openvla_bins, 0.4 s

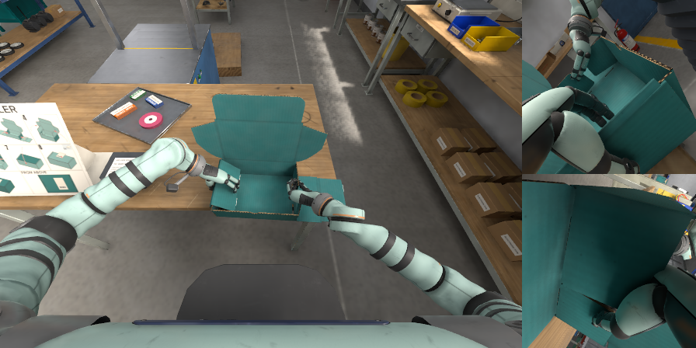R 114 30 628, 1 -53 85, -100 -1 1, 0, tips 12 30 104, 19 40 105, 3 41 104. L -118 51 626, 11 55 83, -99 2 12, 54, tips 13 -6 105, 18 -72 105, 3 -73 105. Base. Head 0 52. Camera 1403, 0 -55 -83

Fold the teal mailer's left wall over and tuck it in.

128 127 134 119 127 129 0 127 122 131 129 130 130 128 130 129 128 128 128 128 128 128 171 128 128 128 128 128 128 128 128 128 128 128 128 128 128
